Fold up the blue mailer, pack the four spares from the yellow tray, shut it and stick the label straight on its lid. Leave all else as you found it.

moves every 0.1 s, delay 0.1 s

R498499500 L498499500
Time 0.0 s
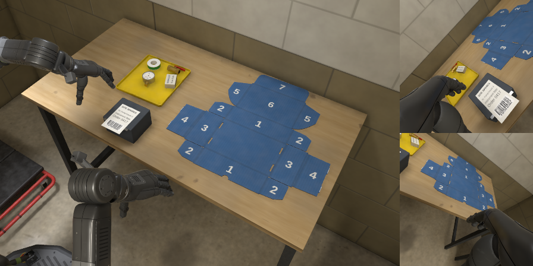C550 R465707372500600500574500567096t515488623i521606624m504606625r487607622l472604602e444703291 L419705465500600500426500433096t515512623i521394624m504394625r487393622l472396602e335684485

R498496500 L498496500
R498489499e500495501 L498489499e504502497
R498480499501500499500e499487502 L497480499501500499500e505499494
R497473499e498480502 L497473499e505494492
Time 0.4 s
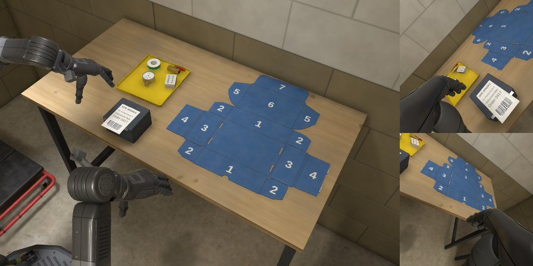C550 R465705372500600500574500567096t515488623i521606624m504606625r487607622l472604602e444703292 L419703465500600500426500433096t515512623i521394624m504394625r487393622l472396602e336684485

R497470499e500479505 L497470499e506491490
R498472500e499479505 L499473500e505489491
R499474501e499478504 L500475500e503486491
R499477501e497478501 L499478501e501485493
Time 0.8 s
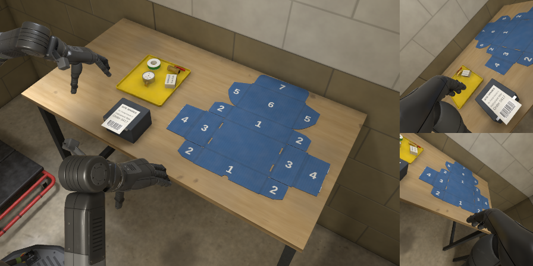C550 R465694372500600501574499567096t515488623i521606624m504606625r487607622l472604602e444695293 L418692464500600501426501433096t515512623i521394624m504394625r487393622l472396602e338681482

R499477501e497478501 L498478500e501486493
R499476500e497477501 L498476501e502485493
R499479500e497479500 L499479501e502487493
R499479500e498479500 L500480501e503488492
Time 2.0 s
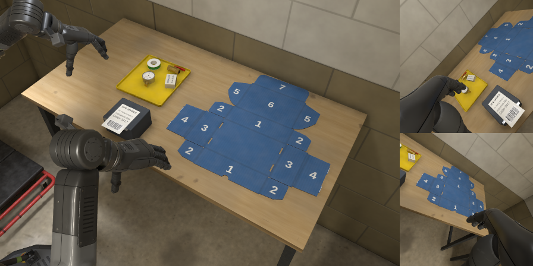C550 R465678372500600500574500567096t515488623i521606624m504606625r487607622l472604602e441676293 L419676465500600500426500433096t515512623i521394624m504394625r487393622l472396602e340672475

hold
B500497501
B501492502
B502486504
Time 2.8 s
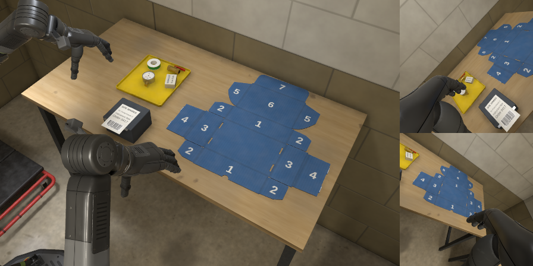C550 R472678369500600500573500568096t515488623i521606624m504606625r487607622l472604602e449676290 L424676461500600500427500432096t515512623i521394624m504394625r487393622l472396602e345671470

B507457512
B507452513
L499499500 B508448514
B508444515
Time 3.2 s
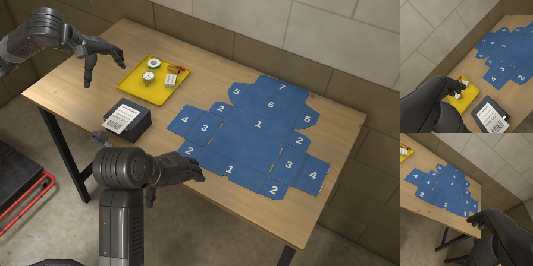C550 R487678362500600500571500571096t515488623i521606624m504606625r487607622l472604602e465676283 L435676452500600500429500429096t515512623i521394624m504394625r487393622l472396602e355671459

B509440516
B510438517
B510436518
B510435518
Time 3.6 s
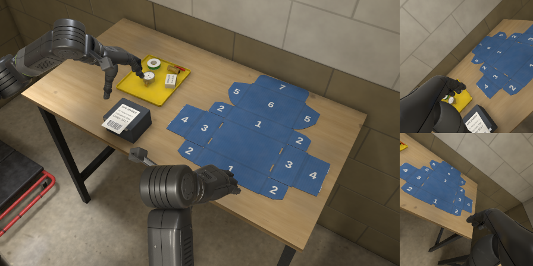C550 R506678354500600500567500574096t515488623i521606624m504606625r487607622l472604602e487676274 L451676441500600500433500426096t515512623i521394624m504394625r487393622l472396602e370671445

B510433519
B511433518
B510433518
B510435518
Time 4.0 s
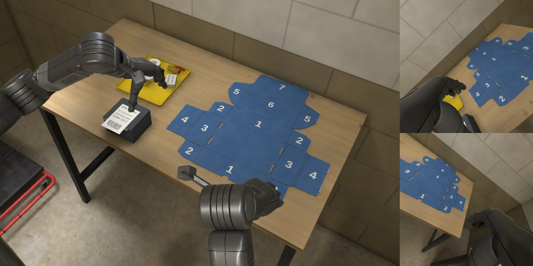C550 R528678346500600500563500577096t515488623i521606624m504606625r487607622l472604602e513676266 L468676431500600500437500423096t515512623i521394624m504394625r487393622l472396602e387671430

B510437518
R497498500500500500500 L497499500500500500500 B510438517
B509441516
R498498500 L498499500 B508445515
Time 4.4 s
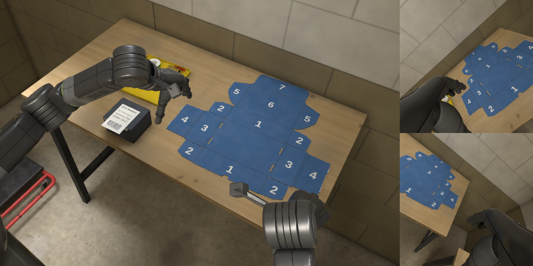C550 R550678340500600500559500580096t515488623i521606624m504606625r487607622l472604602e539676259 L485676421500600500441500419096t515512623i521394624m504394625r487393622l472396602e404671417

B508448514
B507452513
B507458512
B506463510
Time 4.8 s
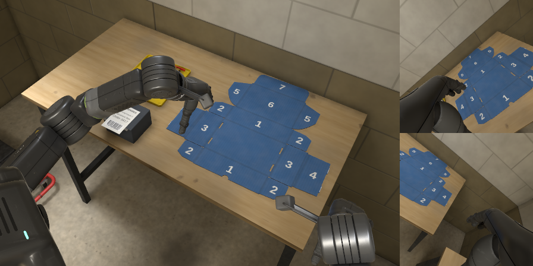C550 R567678335500600500556500583096t515488623i521606624m504606625r487607622l472604602e560676254 L499676414500600500444500417096t515512623i521394624m504394625r487393622l472396602e419671406

B505468509
B503473507
B503479506
B502486504
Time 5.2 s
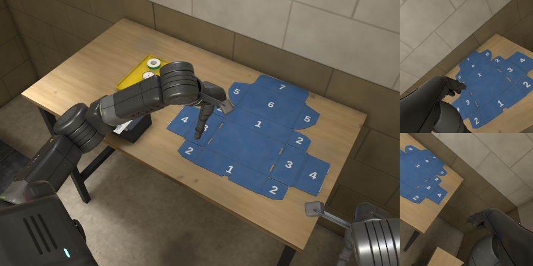C550 R577678333500600500554500584096t515488623i521606624m504606625r487607622l472604602e574676252 L508676410500600500446500416096t515512623i521394624m504394625r487393622l472396602e428672400

B501493502
hold
hold
hold
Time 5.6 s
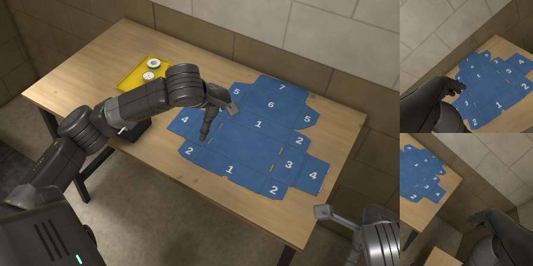C550 R580678333500600500554500584096t515488623i521606624m504606625r487607622l472604602e578676251 L510676410500600500446500416096t515512623i521394624m504394625r487393622l472396602e431672398

hold
hold
hold
hold
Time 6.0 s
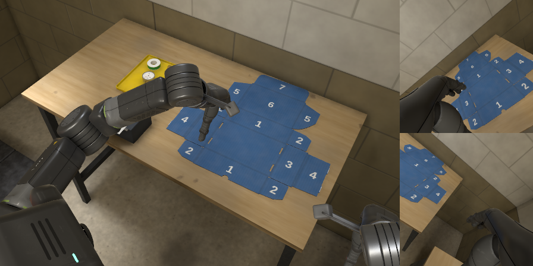C550 R580678333500600500554500584096t515488623i521606624m504606625r487607622l472604602e578676250 L510676409500600500446500416096t515512623i521394624m504394625r487393622l472396602e431671398

hold
hold
Lt517491502i501493497m500497500
R499499499 L499499499t548461497i502480490m500484497r499493498l499498499
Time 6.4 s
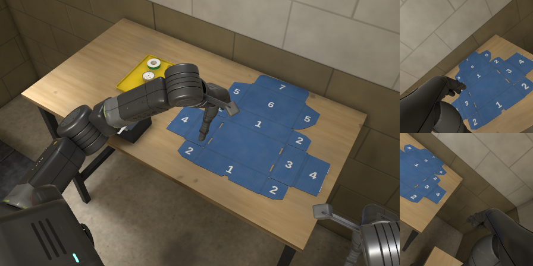C550 R579678333500600500554500584096t515488623i521606624m504606625r487607622l472604602e578676250 L510676410500600500446500416096t515512623i521394624m504394625r487393622l472396602e431671398

Lt559431479i504471482m500471491r498479491l496494496
Lt538412459i505469476m500462482r496474486l492488490
Lt499420455m500470481r496473481l491486487
Lt482449469r497483486l492487486
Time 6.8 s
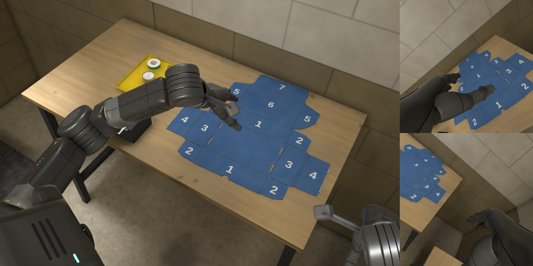C550 R580678333500600500554500584096t515488623i521606624m504606625r487607622l472604602e578676250 L510676409500600500446500416058t579434597i526363605m504358613r485370611l467389597e431671398

Lt483478486i501497496r499494495l495493493
Lt490495500i501500500m501508507r500502502
Lt493506510i502509508m501549523r501525516l500506505
Lt488514516i502517514m501597504r505578512l506544517
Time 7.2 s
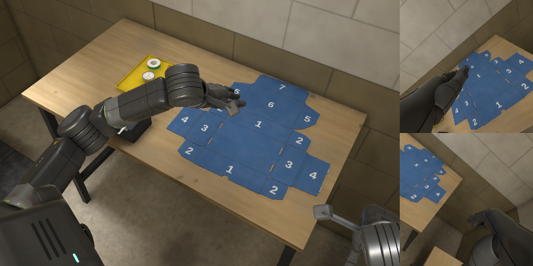C550 R580678333500600500554500584096t515488623i521606624m504606625r487607622l472604602e578676250 L510676409500600500446500416027t559399577i527361602m504354609r483361604l461380589e431671398

Lt480519515i502520514m501599456r507599472l515577496
Lt480515509i501516509m501560439r506572440l515572462
Lt485510504i501509504l519536452
Lt494504501m500500485l507506471
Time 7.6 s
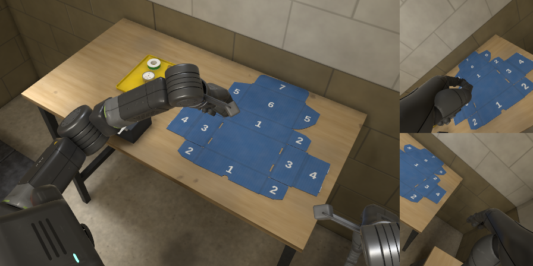C550 R580678333500600500554500584096t515488623i521606624m504606625r487607622l472604602e578676250 L510676409500600500446500416000t537418594i529387621m506461572r490464571l478462575e431671398

Lt498503502i500500499m500499495l499500488
Lt500502501i500500499l499499496
Rt518509502i501507497m500503500r500501500 Lt500502500i500500499m500500499l500499497
Rt548539497i502520490m500516497r499508497l499502499 Li500497498
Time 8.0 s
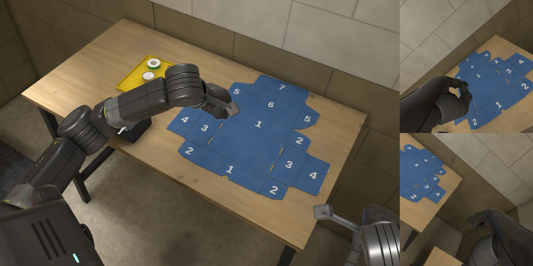C550 R580678333500600500554500584096t515488623i521606624m504606625r487607622l472604602e578676250 L510676409500600500446500416000t533422595i528393624m506459564r491462559l478463556e431671398

Rt559569479i504529482m500529491r498521491l496506496 Lt499500499i501496498
Rt538588459i505531476m500538482r497526486l492512490
Rt499580455m501530481r496527482l491514487
Rt482551469r497517486l492513486
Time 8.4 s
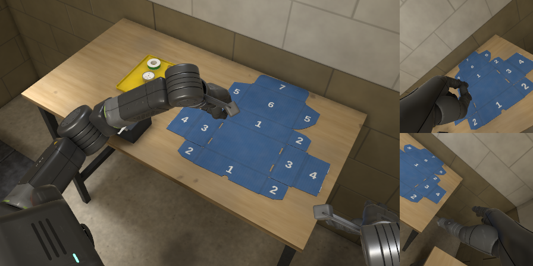C550 R580678333500600500554500584058t580566597i526637605m504643613r485630611l467611597e578676250 L510676409500600500446500416000t532422594i528394624m506460564r491462559l478463555e431671398

Rt483522487i501503496m500504496r498506495l495507493
Rt491505499i501500500m500492507r500498502 Li500496498
Rt493494509i502491508m500450523r501471517l500494505
Rt488487515i502483514m501403503r505421510l506456517
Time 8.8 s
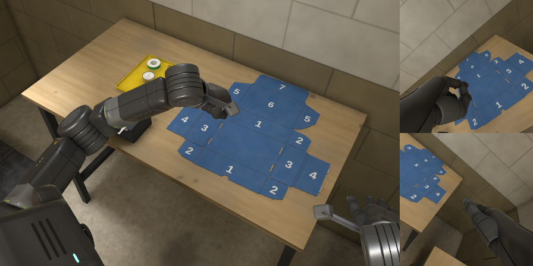C550 R580678333500600500554500584026t560601576i527639603m504646610r483639605l461620589e578676250 L510676409500600500446500416000t532422594i528394624m506460564r491462559l478463555e431671398

Rt480481516i502480514m501402455r507401470l515423496
Rt479484510i501484509m500441438r505431442l515428462
Rt484493503i501491504r503475449l519464452
Rt493497500l507494471
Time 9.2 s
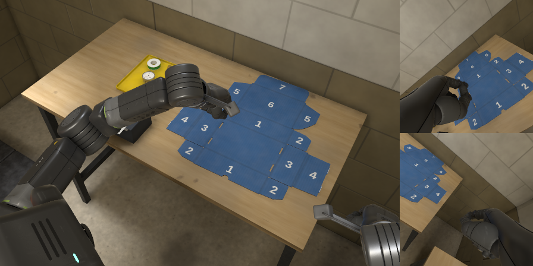C550 R580678333500600500554500584000t535581594i529611622m505540568r490537567l479537567e578676250 L510676409500600500446500416000t532422594i528394624m506460564r491462559l478463555e431671398

Rt499497502i500500499m500500496r500500494l500500490
Rt499498501i500501499l500501495
R498499501500500501500t500497500r500500498l500500498
R497500503501500503500t499498500r500500498l500500498
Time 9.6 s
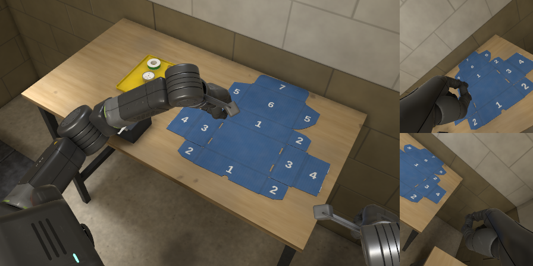C550 R580678333500600500554500584000t533580595i528607624m505540564r490537562l478537556e578676250 L510676409500600500446500416000t532422594i528394624m506460564r491462559l478463555e431671398

R495502505502500505500r500500498l500500499
R494504508503501508500
R492505511504501512500r500501499l500501499e500502501
R490506515505502516500r500501499e500502501
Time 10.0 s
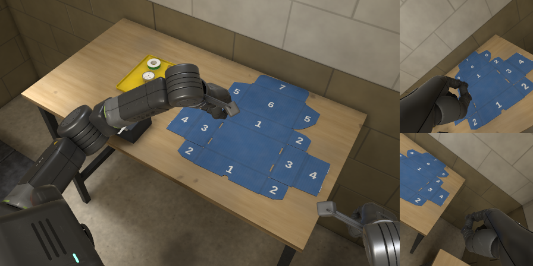C550 R578679335491600503554502584000t533578595i528607624m505540564r490537560l478537555e578677251 L510676409500600500446500416000t532422594i528394624m506460564r491462559l478463555e431671398

R489506517505503519500e500503502
R487506519506504522500e500505503
R486506521507505525500e500506503
R485504522507506528500e500507502
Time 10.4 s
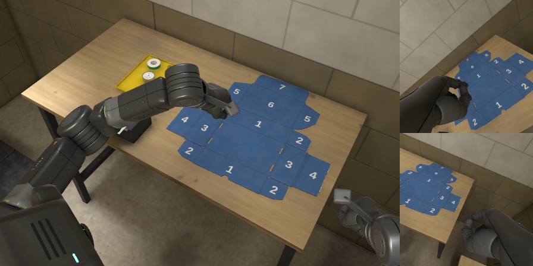C550 R573682342466593510556511582000t533578595i528607624m505540564r490538559l478538554e578678252 L510676409500600500446500416000t532422594i528394624m506460564r491462559l478463555e431671398

R485501523507507531500e500506504
R484498522507508534500e499508502
R485495522506509537500e499508502
R486491520505510539500e499508500
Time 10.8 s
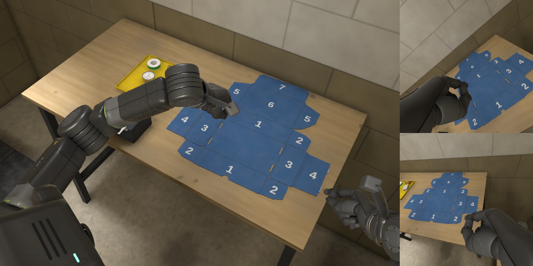C550 R566682352431569523555528578000t533578595i528607624m505540564r490538559l478538554e578681253 L510676409500600500446500416000t532422594i528394624m506460564r491462559l478463555e431671398

R487488519503509540500e500506503
R487482517503509541500e499508500
R488478514502508542500e499507501
R489476510500507544500e499507499
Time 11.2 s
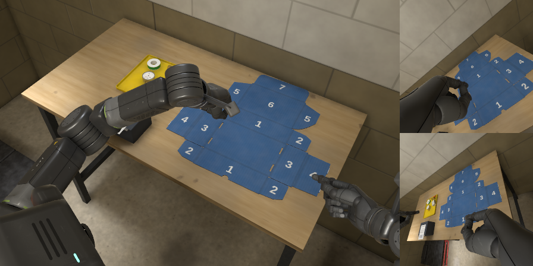C550 R561675360409523535542553574000t533578595i528607624m505540564r490538559l478538554e578683254 L510676410500600500446500416000t532422594i528394624m506460564r491462559l478463555e431671398

R491474507498504544500e499506499
R493471505497503545500e499506499
R495469503497501545500e499505499
R498470501495500546500e499505498
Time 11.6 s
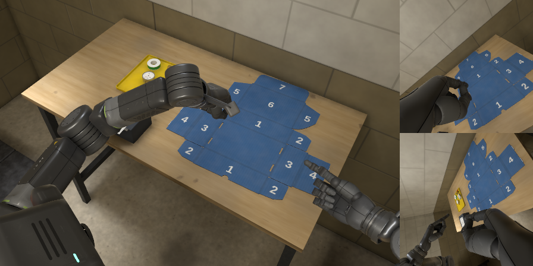C550 R558662363414469541508571570000t533578595i528607624m505540564r490538559l478538554e577686253 L510676409500600500446500416000t532422594i528394624m506460564r491462559l478463555e431671398

R502470500494498546500e499505498
R507472500493497548500e499505498
R513475500492496549500e498507496
R518481501490495550500e498507497
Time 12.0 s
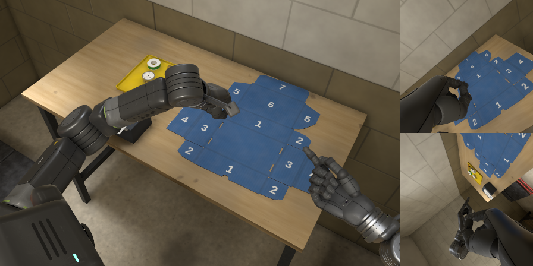C550 R561650364447427545461567563000t533578595i528607624m505540564r490538559l478538554e577688252 L510676409500600500446500416000t532422594i528394624m506460564r491462559l478463555e431671398

R523485502489494551500e498507496
R526493504489493550500e499504498
R529499505488492551500e499504498
R530506506488491552500e498506496
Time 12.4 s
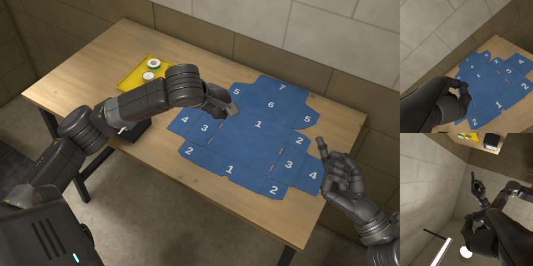C550 R573645365499416555420534550000t533578595i528607624m505540564r490538559l478538554e576690250 L510676409500600500446500416000t532422594i528394624m506460564r491462559l478463555e431671398

R530512507487490553500e498506496
R528519508488490552500e498505496
R526525508488489552500e498505495
R523532509488489551500e498505496
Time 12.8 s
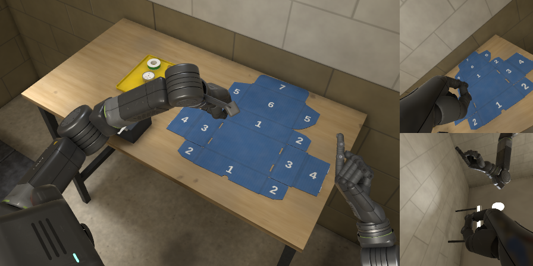C550 R587652369543444571410478537000t533578595i528607624m505540564r490538559l478538554e575691249 L510676409500600500446500416000t532422594i528394624m506460564r491462559l478463555e431671398

R519536509488489551500e498505497
R515540510487489551500e498505498
R510546512486490551500e499505500
R505554516483490551500e499506502
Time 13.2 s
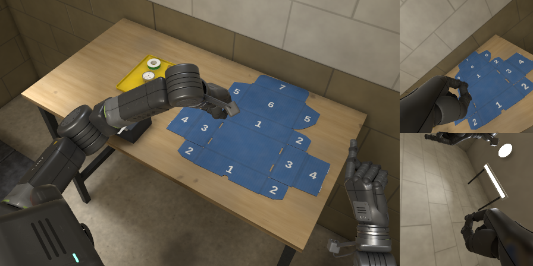C550 R595669374553493585438429533000t533578595i528607624m505540564r490538559l478538554e575693248 L510676409500600500446500416000t532422594i528394624m506460564r491462559l478463555e431671398

R498560520479490549500e500506509
R492559521476490541500
R486554521475490531500
R485545518476491521500
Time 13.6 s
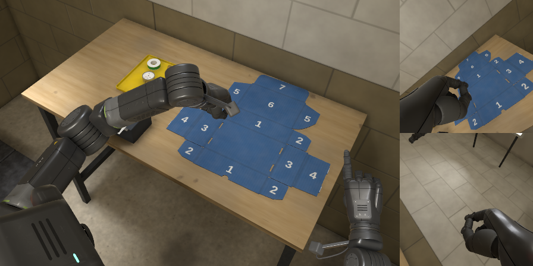C550 R594695381529545584482416551000t533578595i528607624m505540564r490538559l478538554e575696251 L510676409500600500446500416000t532422594i528394624m506460564r491462559l478463555e431671398

R485539515477491513500
R486532511478492508500
R486528509478492506500
R487524506479492504500
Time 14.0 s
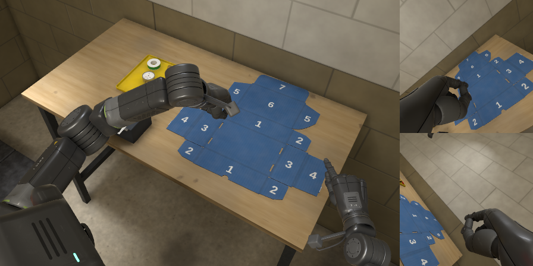C550 R588712387510573568489433574000t533578595i528607624m505540564r490538559l478538554e575697259 L510676410500600500446500416000t532422594i528394624m506460564r491462559l478463555e431671398

R488522503481492503500
R489519501483493502500
R490515500484494501500
R490512499485494501500
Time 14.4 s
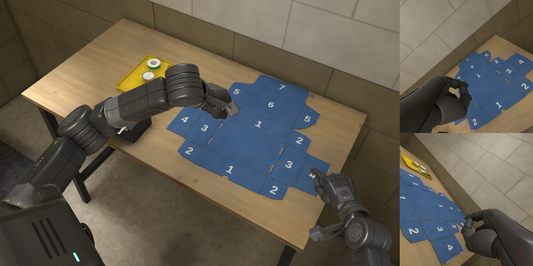C550 R583721387500588548483453587000t533578595i528607624m505540564r490538559l478538554e575695267 L510676410500600500446500416000t532422594i528394624m506460564r491462559l478463555e431671398

R491509497486495501500
R492508496488495501500
R493506496490496501500
R494505497491497501500
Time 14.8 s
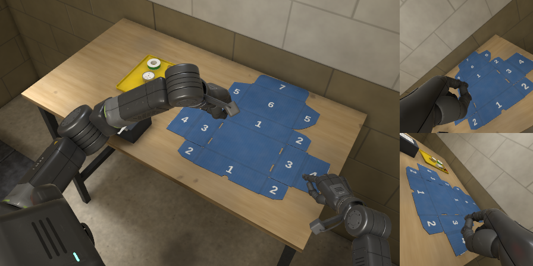C550 R580726385496595530477470593000t533578595i528607624m505540564r490538559l478538554e575693273 L510676409500600500446500416000t532422594i528394624m506460564r491462559l478463555e431671398

R495503497492497500500
R496501497494498500500
R496500498496498500500
R497499499
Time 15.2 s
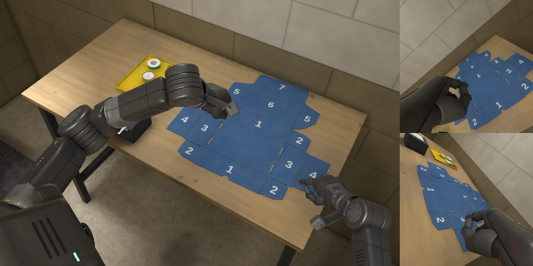C550 R579727384495597522474478594000t533578595i528607624m505540564r490538559l478538554e575692276 L510676410500600500446500416000t532422594i528394624m506460564r491462559l478463555e431671398

hold
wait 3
R498498499
R497498499
hold
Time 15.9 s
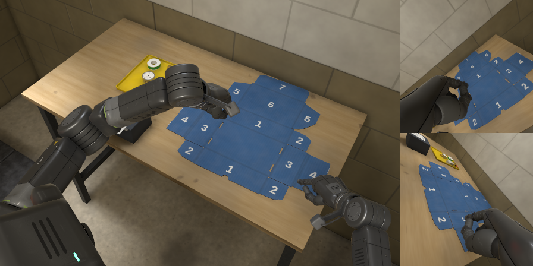C550 R578727384494598521474479594000t533578595i528607624m505540564r490538559l478538554e575692276 L510676409500600500446500416000t532422594i528394624m506460564r491462559l478463555e431671398

R498498499499500500500
hold
hold
R498523505 L485518511501504499500e473508509
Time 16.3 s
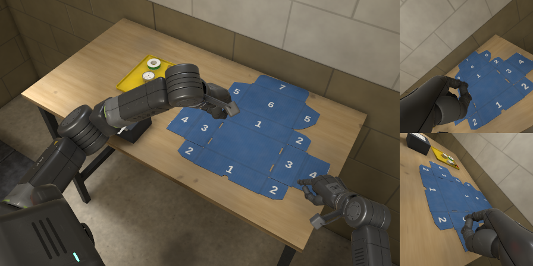C550 R578727384494598520474480594000t533578595i528607624m505540564r490538559l478538554e575691276 L510676409500600500446500416000t532422594i528394624m506460564r491462559l478463555e431671398

R498546509 L471537522502509498500e451523514
R497560512 L460551531502511498500e438536513
R497553512 L459551531502512497500
R498540507 L461550529502512497500e444541499
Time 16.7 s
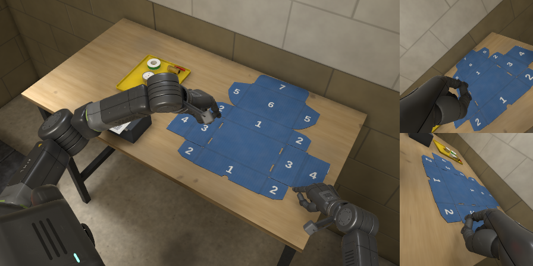C550 R578744387494598519474480594000t533578595i528607624m505540564r490538559l478538554e572697280 L500690418502600502437503422000t532422594i528394624m506460564r491462559l478463555e416679402

R500527501 L462549528502511497500e446538494
R500514499 L463549528502511498500
R499508499 L462549529502511498500
R499503500i500503498 L462550529502512497500
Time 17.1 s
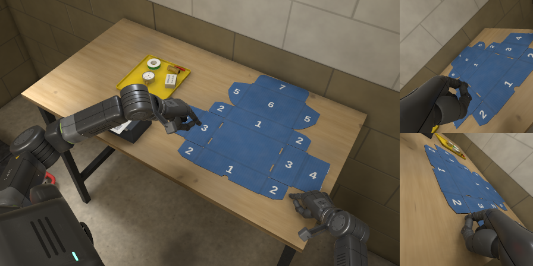C550 R578754388494598520474479594000t533578595i528607624m505540564r490538559l478538554e569703283 L485710429506600504426507433000t532422594i528394624m506460564r491462559l478463555e395693400

Ri501503498 L463550529502511497500
R499502499i501503497 L465550528502511497500
R499502499 L469549527502510498500
Ri501502497 L476550523502508498500
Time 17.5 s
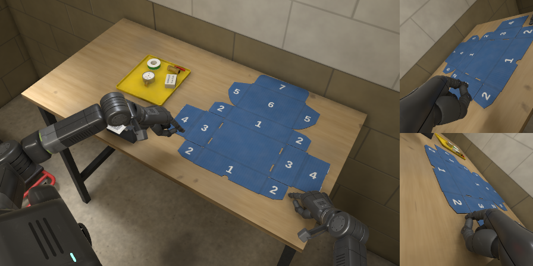C550 R577755388494598520474479594000t533578595i528610622m505540564r490538559l478538554e569704283 L471730441510599505417512446000t532422594i528394624m506460564r491462559l478463555e378700394

Ri501501497 L484547518502506498500
Ri501500498 L491543512501504499500
L497536507
Ri500499501 L500525502501501500500
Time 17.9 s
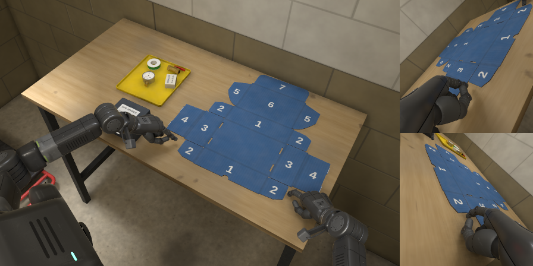C550 R577755389494598520474479594000t533578595i529611619m505540564r490538559l478538554e569704283 L465748448512599506413514452000t532422594i528394624m506460564r491462559l478463555e374706390

Ri500501501 L501516499
Ri499499502
Ri499498502 L500503498i501496498
Li501496497
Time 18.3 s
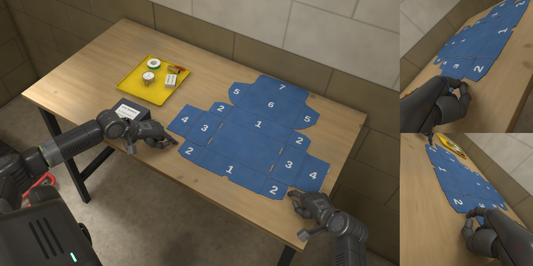C550 R577755388494598520474479594000t533578595i529612620m505540564r490538559l478538554e569704283 L466753448513599507413515453000t532422594i528393624m506460564r491462559l478463555e375709389

Li501496497
Ri500498501 Li501496496
Li501496496
Li501497496
